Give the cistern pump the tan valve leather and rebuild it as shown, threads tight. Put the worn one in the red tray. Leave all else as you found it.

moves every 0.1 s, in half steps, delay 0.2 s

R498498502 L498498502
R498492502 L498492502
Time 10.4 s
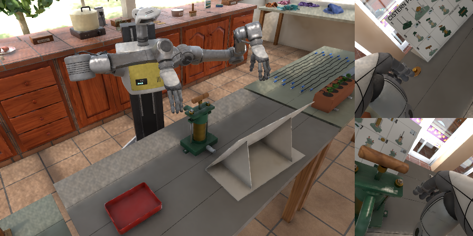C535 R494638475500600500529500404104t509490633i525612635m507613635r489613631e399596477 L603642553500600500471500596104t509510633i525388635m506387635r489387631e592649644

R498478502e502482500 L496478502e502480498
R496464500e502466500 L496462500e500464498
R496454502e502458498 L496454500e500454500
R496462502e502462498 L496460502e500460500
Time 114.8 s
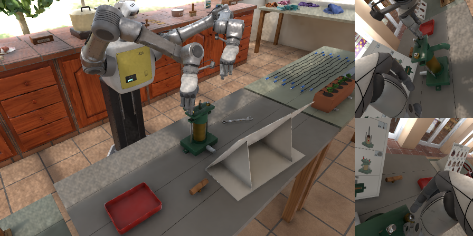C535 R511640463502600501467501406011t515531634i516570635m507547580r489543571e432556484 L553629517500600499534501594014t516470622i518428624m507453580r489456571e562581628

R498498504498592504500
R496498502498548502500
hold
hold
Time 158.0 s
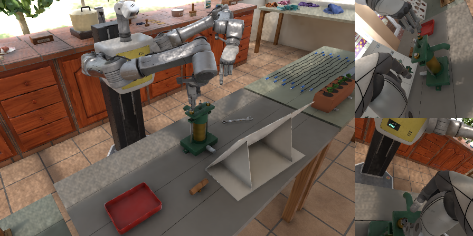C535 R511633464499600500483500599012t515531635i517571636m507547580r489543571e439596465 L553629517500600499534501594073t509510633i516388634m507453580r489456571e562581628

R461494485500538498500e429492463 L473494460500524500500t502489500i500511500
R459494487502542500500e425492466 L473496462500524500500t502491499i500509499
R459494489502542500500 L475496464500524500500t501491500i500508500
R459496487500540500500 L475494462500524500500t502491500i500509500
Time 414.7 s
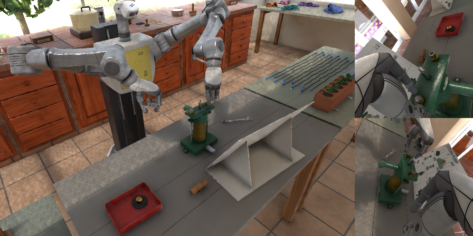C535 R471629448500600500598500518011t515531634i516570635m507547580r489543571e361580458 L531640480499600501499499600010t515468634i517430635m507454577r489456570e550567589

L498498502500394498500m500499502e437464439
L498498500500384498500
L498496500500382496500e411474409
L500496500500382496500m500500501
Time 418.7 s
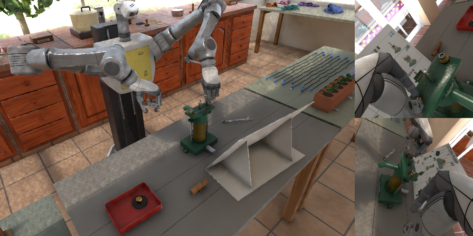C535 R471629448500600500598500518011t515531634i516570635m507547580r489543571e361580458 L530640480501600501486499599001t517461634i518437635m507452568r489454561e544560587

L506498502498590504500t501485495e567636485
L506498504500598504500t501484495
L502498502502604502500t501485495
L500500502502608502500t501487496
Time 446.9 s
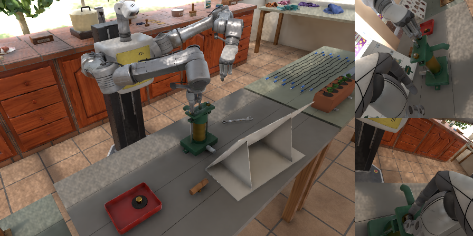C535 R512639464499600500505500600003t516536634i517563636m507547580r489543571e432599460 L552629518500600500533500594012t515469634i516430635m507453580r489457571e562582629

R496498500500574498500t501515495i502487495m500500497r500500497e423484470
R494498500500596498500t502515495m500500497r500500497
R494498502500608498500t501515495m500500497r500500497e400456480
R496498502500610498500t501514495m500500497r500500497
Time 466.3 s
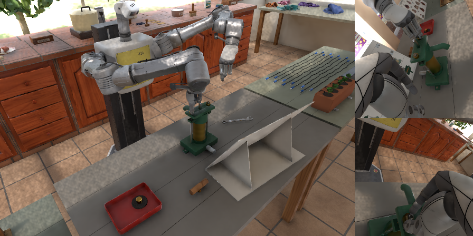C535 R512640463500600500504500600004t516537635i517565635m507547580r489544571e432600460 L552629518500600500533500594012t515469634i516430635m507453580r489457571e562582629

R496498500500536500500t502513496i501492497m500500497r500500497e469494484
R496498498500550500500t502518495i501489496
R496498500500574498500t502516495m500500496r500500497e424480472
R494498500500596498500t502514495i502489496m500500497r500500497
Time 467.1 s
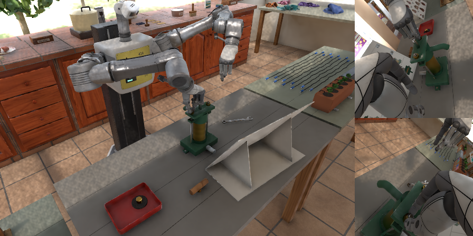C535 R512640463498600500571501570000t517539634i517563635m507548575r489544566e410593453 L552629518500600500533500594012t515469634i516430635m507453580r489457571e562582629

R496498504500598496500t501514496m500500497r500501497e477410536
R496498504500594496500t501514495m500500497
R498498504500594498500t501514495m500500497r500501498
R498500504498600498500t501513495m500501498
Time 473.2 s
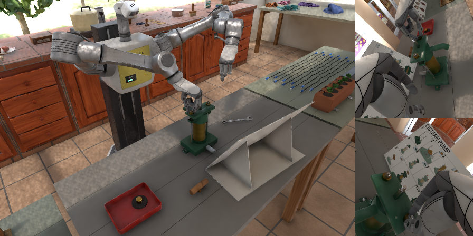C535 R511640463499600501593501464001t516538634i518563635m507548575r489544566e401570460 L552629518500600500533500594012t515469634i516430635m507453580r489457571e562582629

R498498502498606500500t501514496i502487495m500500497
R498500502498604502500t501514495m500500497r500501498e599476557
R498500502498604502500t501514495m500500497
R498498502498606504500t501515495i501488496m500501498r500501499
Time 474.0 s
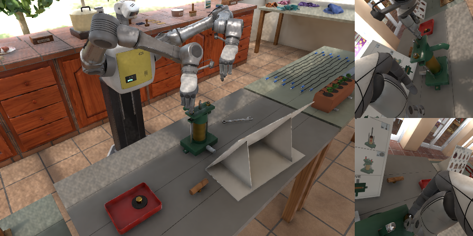C535 R511640463501600501471501404001t516538634i517562635m507548568r489546561e433561480 L552629518500600500533500594012t515469634i516430635m507453580r489457571e562582629

R498500502500604502500t501514495e590530575
R498498504500580502500t501515495
R498500504502540502500t501515495
R496500502502510502500t501513496
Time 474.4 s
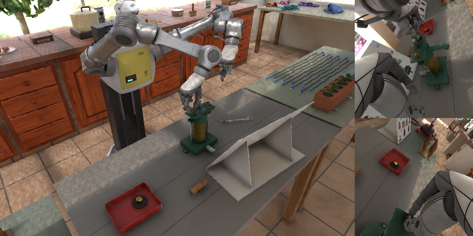C535 R511640463501600499414500449002t516537634i517562635m507549568r489546560e449564493 L552629518500600500533500594012t515469634i516430635m507453580r489457571e562582628

Rt501514496
Rt501513496i502488495
Rt500506498i501494498
Rt500500499i500500501
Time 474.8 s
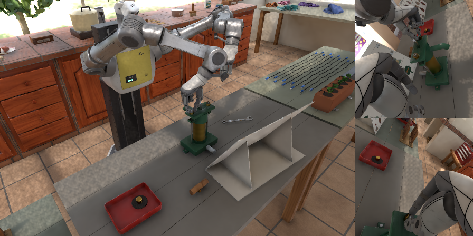C535 R512640463500600499406500465002t517538634i517563635m507549568r489546560e453567495 L552629518500600500533500594012t515469634i516430635m507453580r489457571e562582629

Rt500499500i500501500
R496500502500502500500
Rt500499500i500501499
Rt500499500
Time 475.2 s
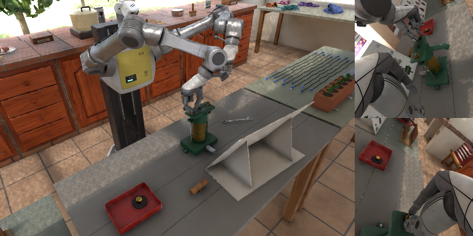C535 R512640463500600499406500465004t516537634i517564636m507549568r489546560e453567495 L552629518500600500533500594012t515469634i516430635m507453580r489457571e562582629

R498492500500498500500t499495500i499505500m500500501r500499501
R496480500t499495500i499506500m500498504r500498505
R496470500m500499504r500499506
R496468500i500501500m499499507r500499506e503496510
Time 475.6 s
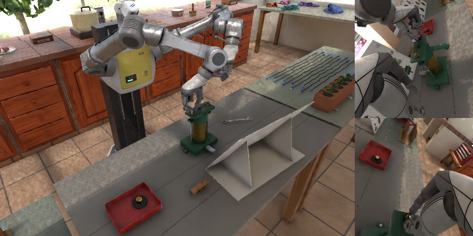C535 R512640463500600499406499465007t516535634i517566635m507549568r489546560e453567495 L552629518500600500533500594012t515469634i516430635m507453580r489457571e562582629

R496478500r500499506e507500510
Ri500499500r500499505
Rm500500502
R496498500m500500502
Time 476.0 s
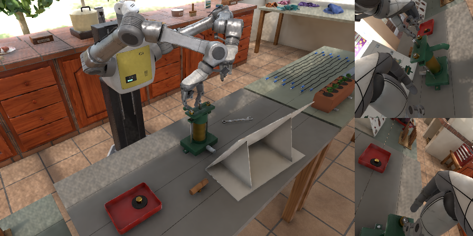C535 R512634463500600499406500465012t515531634i517571635m507547575r489544568e453565497 L552629518500600500533500594012t515469634i516430635m507453580r489457571e562582629

Rm500500502
R496498500502474500500m500500502
R498498500502434500500m500500503
R496498500500406498500
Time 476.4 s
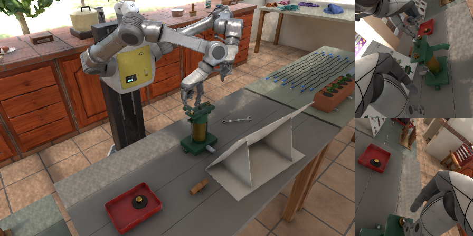C535 R512634463500600499407499463012t515531634i517571635m507547578r489544571e453565497 L552629518500600500533500594012t515469634i516430635m507453580r489457571e562582629

R494496502500396498500e432450475
R496496502500394498500
R498498500500394500500
R498500500500394500500e413484444
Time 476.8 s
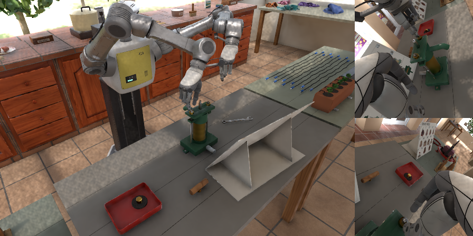C535 R511634464499600500449500414011t515531634i517571635m507547580r489544571e442556493 L552629518500600500533500594012t515469634i516430635m507453580r489457571e562582629

R496500500502394498500
R496498500502394498500e407508433
R494498500502394498500
R496498500502394498500
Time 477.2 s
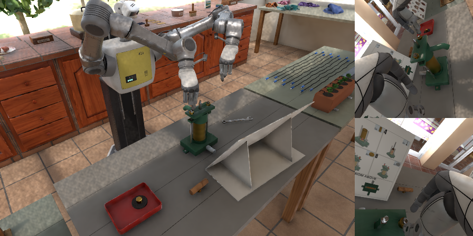C535 R512634464498600499521500402011t515531634i517571635m507547580r489544571e424552483 L552629518500600500533500594012t515469634i516430635m507453580r489457571e562582629

R496500500502394498500e423540438
R496508498502420498500
R496520498504462498500
R498526498504490498500
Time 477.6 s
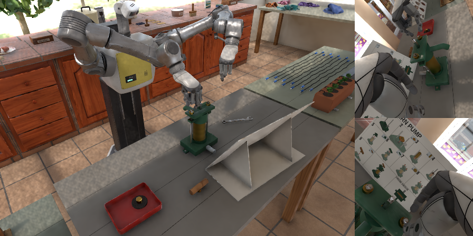C535 R512634464498600498581500442011t515531634i517571635m507547580r489544571e407557471 L552629518500600500533500594012t515469634i516430635m507453580r489457571e562582629

R498524500
R498516500
hold
R496500500
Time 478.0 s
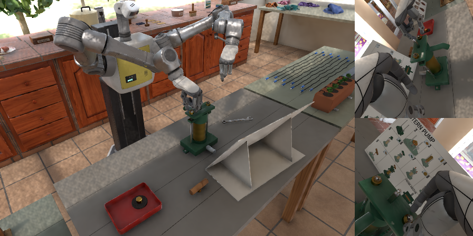C535 R511639463499600500587501450011t515531634i517571635m507547580r489544571e404561467 L552629518500600500533500594012t515469634i516430635m507453580r489457571e562582629

hold
hold
Rt501503500i500497500
R498500500500498500500t501504500i500496500
R498500500500500500500t501504500i500495500
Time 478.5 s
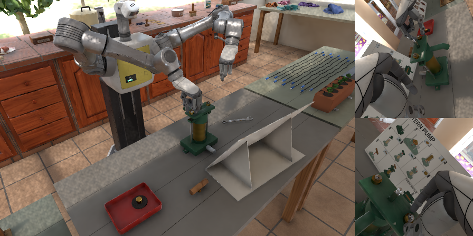C535 R511640463499600500586500450011t515531634i517570635m507547580r489544571e404562466 L552629518500600500533500594012t515469634i516430635m507453580r489457571e562582629

R498498502500502500500t500504500i500495500
Rt500504500i500495500
Ri501495500
R496498500500506500500t500501499i500498499
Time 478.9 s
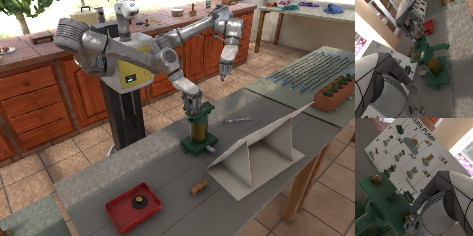C535 R511640463499600500586501449004t516536634i517565636m507547580r489544571e404562466 L552629518500600500533500594012t515469634i516430635m507453580r489457571e562582629

R496500500500514500500t500506498i501493497m500500498r500500499
R496500500500528500500t501511496i502488495m500500496r500500497
R498498500500542500500t501513496i502486495e532486520
R498498502500564500500t501513496m500500496r500500497
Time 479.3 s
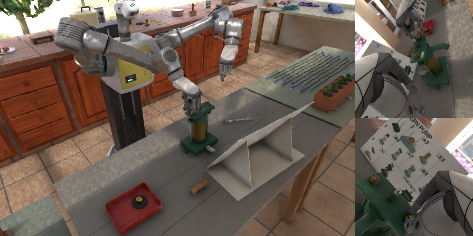C535 R511640463499600500583501444002t516537634i517563635m507547580r489544570e405561467 L552629518500600500533500594012t515469634i516430635m507453580r489457571e562582629

R498498502498586500500t501513496m500500497r500500497e572476547
R496498500498598500500t501513496m500500497r500500497
R496498500498602500500t501512496m500500497r500500497e595484563
R494498498498604502500t500511497m500500497r500501497
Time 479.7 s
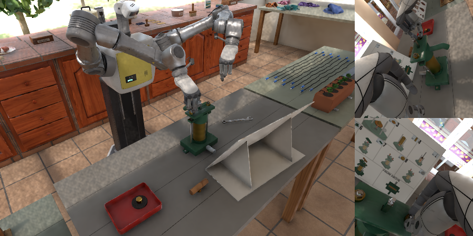C535 R512640464500600501546501411000t517539633i517563635m507547575r489544566e414557472 L552629518500600500533500594012t515469634i516430635m507453580r489457571e562582629

R492498501498604502500t500511497m500500497r500501497
R494500500500602502500t501512496i502488496m500500497r500501497e595520557
R496502502500602502500t501513496m500500497r500501498
R496502504500578504500t501513495m500501497
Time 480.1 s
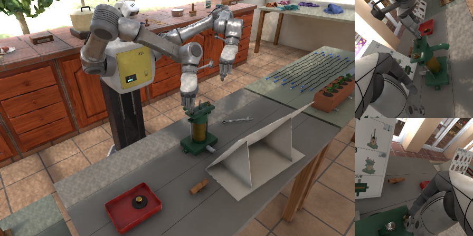C535 R511640463501600501474501403001t516538634i517562635m507547571r489545562e431555484 L552629518500600500533500594012t515469634i516430635m507453580r489457571e562582629

R496504504500538504500t500508498i501494498r500501499
Rt500504499m500501500r500501500
Rt500505499i501494498r500500501
Rt500506498
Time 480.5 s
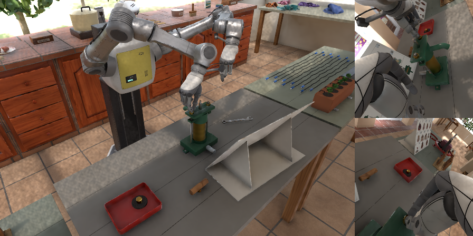C535 R512639463500600500435500424000t517542633i518558634m507548568r489546561e443559491 L552629518500600500533500594012t515469634i516430635m507453580r489457571e562582628

Rt500503499i500497499r500499500
Rt500499500i500500499m500500499r500500499
Ri500501500
R494508502502502500500t500499500
Rt500499500i500502501
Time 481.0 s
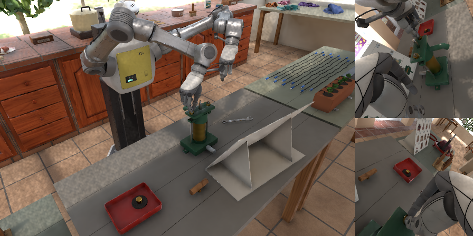C535 R512639463500600500436500424000t517542633i518558634m507549569r489546561e444559491 L552629518500600500533500594012t515469634i516430635m507453580r489457571e562582629

Rt500498500
R496500502502498500500t499494500i499508501m500499502r500500501
R496488502t499491501i498512502m500499505r500498505
R496476502t499492501i497514502m500499504r500497507
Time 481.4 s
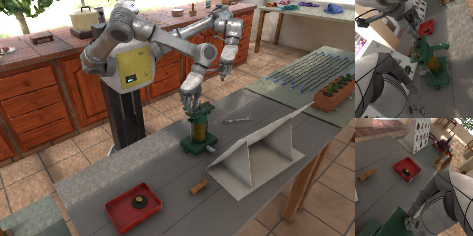C535 R512639463500600500435500424000t517540633i519558633m507549568r489546561e444560491 L552629518500600500533500594012t515469634i516430635m507453580r489457571e562582629

R496470500i498507501m500499507r500498507
R498476500i499501500m500500505r500500505
R498488500r500500504
Rm500500502
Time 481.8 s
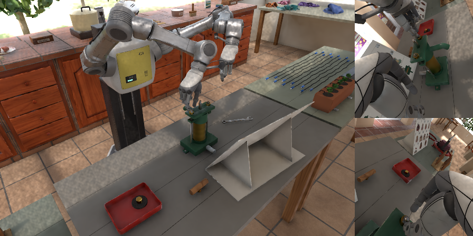C535 R511635464500600500435500424012t515532634i516572635m507547573r489543567e443558492 L552629518500600500533500594012t515469634i516430635m507453580r489457571e562582629

Rm499500502
Rm499500502
Rm500500502 Lt500501501i500498501
Rm500500502 Lt498511502i499487502
Lt496525502i499474502
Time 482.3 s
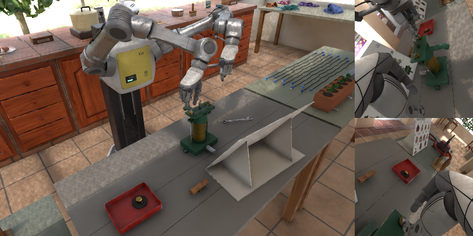C535 R512634464500600501435501424012t515531634i516571635m507547578r489543571e442558492 L552629518500600500533500594012t515469634i516430635m507453580r489457571e562582629

Lt495534499i500469499
Lt496530497i501472496
hold
Lt499508498
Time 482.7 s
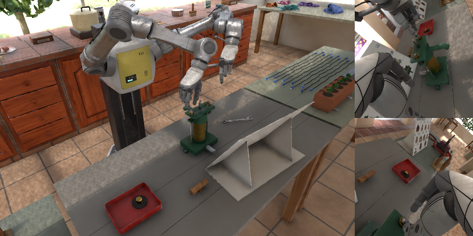C535 R512634464500600501435501424012t515531634i516571635m507547580r489543571e442558492 L552629518500600500533500594047t511492636i515405638m507453580r489457571e562582629

hold
Li500499500
Lt500498501i500501501
R496484500500498500500 L502510500500496500500t501495501i500509502
R494462498500494500500 L510528499500492502500t502491500i500513501
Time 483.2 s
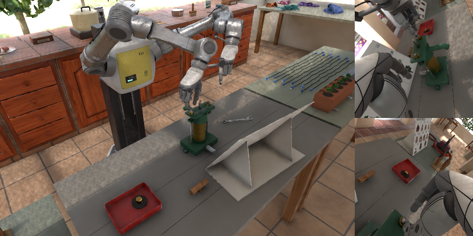C535 R512634464500600501435501424012t515531634i516571635m507547580r489543571e442558492 L552629518500600500533500594074t509510633i516388634m507453580r489457571e562582629

R488456497500484500500 L516544501500488504500t502490500i500514500
R481470493500472500500 L518550503498486504500i500510498e506516504
R477484492500464500500 L520554500498486504500t501495499i500509495e506516504
R475494490500460500500 L522556500498484506500t501493499i500509492e506518502
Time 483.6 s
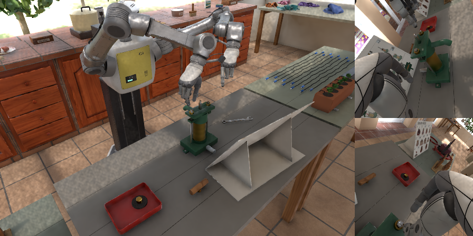C535 R511628463500600501439500420012t515531634i516571635m507547580r489543571e440555492 L554634518498600500529500596057t510500634i517401635m507453580r489457571e563584629

R475500490500460500500e452486478 L522562500498482506500t502491496i500509490
R475500490500460498500 L524562500498482506500t502490493i500509493
R475498490500460498500 L524562502498484506500t503490490i501510497
R475500490500460500500 L524560502498484504500t502490492i501510499
